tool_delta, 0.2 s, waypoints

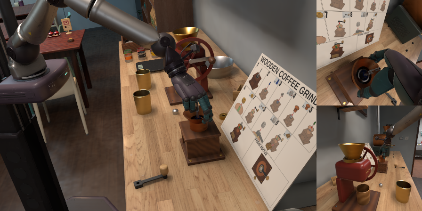R 60 503 870, 2 100 4, 57 2 -82, 79, tips 15 0 125, 25 97 126, 6 91 125, -10 40 58, -21 38 54. Base. Camera 1555, -6 47 88, 99 12 0

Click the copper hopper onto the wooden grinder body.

R499499511500500500485t503550494i497473501m500477496r500500500l501500500
